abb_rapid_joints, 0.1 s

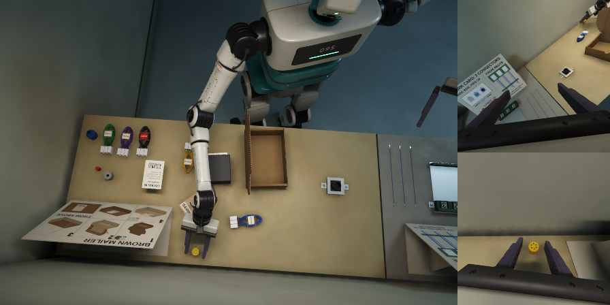R joints 25 37 -8 66 -163 49 27, 634 -567 39, 63 -34 -69, -48 -88 0, 57. L joints 47 105 -46 124 -66 37 -37, 461 342 319, 65 -42 -64, -69 -67 -26, 128. Torso joints 398. Base. Camera 601 -433 1256, -25 7 -96, 25 97 1
T_ROB_R: MoveAbsJ [25.5,36.8,-7.9,66.3,-162.8,49.3,27.3], vmax, fine, tool0;
T_ROB_R: g_MoveTo 57.0;
T_ROB_L: MoveAbsJ [47.4,105.5,-45.8,123.7,-66.4,37.3,-37.4], vmax, fine, tool0;
T_ROB_L: g_MoveTo 128.0;
Set_torso [398.4];
Set_base [0.0,0.0,0.0];

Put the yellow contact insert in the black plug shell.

T_ROB_R: MoveAbsJ [25.5,36.9,-7.9,66.5,-162.8,49.4,27.3], vmax, fine, tool0;
T_ROB_R: g_MoveTo 17.0;
Set_base [0.1,-0.1,0.0];
